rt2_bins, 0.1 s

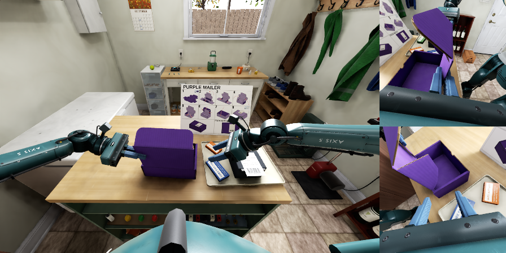R 420 -131 157, 28 65 -71, 88 -47 -8, 55. L 431 136 163, -10 -94 -34, -98 14 -10, 6. Base. Camera 115 -8 540, 78 -7 -63, -9 -100 0

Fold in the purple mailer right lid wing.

0 131 123 127 111 142 111 126 128 128 128 128 128 128 253 128 128 128
